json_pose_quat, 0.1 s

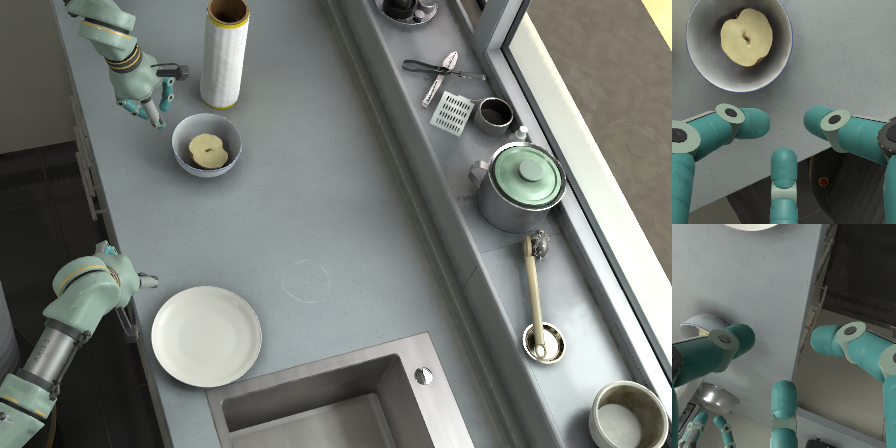R 403 198 194, -9 53 -84, -93 -35 -12, 41, tips 0 -30 147, 24 14 146, -24 14 146. L 288 497 216, 32 13 -94, 72 -68 15, 25, tips 0 23 145, 16 -10 144, -16 -9 144. Camera 827 -434 1738, -9 51 -86, 89 43 16
{"right": {"position": [0.403, 0.198, 0.194], "rotation": [0.202, -0.799, 0.532, 0.193], "gripper": 0.041, "thumb": [0.000, -0.030, 0.147], "index": [0.024, 0.014, 0.146], "middle": [-0.024, 0.014, 0.146]}, "left": {"position": [0.288, 0.497, 0.216], "rotation": [0.006, 0.900, 0.400, 0.175], "gripper": 0.025, "thumb": [0.000, 0.023, 0.145], "index": [0.016, -0.010, 0.144], "middle": [-0.016, -0.009, 0.144]}}

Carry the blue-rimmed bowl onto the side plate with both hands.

{"right": {"position": [0.396, 0.224, 0.174], "rotation": [0.265, -0.856, 0.403, 0.185], "gripper": 0.045, "thumb": [0.000, -0.031, 0.147], "index": [0.026, 0.016, 0.147], "middle": [-0.026, 0.016, 0.147]}, "left": {"position": [0.276, 0.516, 0.195], "rotation": [0.020, 0.864, 0.459, 0.204], "gripper": 0.036, "thumb": [0.000, 0.026, 0.147], "index": [0.023, -0.013, 0.146], "middle": [-0.023, -0.013, 0.146]}}
